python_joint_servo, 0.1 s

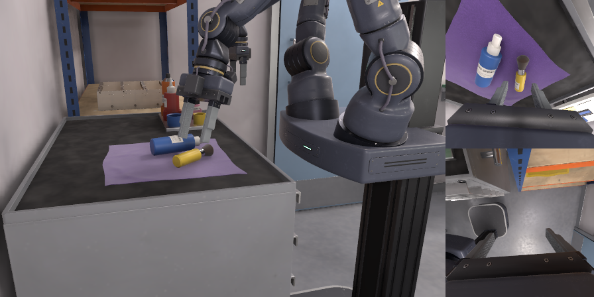R joints -13 -16 -53 123 -34 59 -24, 211 -441 1053, 0 0 -100, 0 -100 0, 110. L joints -37 35 -25 108 -38 38 -99, 488 156 1017, 29 22 -93, -60 80 0, 50. Torso joints 592. Base. Camera 625 897 1216, -25 -92 -29, -97 26 0
right.servo_j([-0.230, -0.288, -0.917, 2.141, -0.590, 1.022, -0.417])
right.gripper.move(0.110)
left.servo_j([-0.647, 0.605, -0.436, 1.887, -0.665, 0.658, -1.723])
left.gripper.move(0.050)
torso.move(0.592)
base.move(0.000, 0.000, 0.000)

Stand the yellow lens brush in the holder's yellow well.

left.servo_j([-0.648, 0.604, -0.441, 1.893, -0.672, 0.652, -1.718])
